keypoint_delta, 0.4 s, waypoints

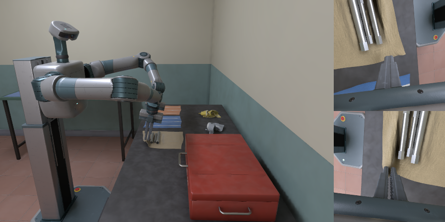R -121 570 1226, -20 98 8, 98 20 -6, 6. L -110 571 1434, -21 98 -5, -98 -20 5, 0. Base. Camera 625, 0 31 95, 100 1 0

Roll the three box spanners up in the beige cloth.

R500500500505501500496500500 L441511493510510503587502501 B500500500
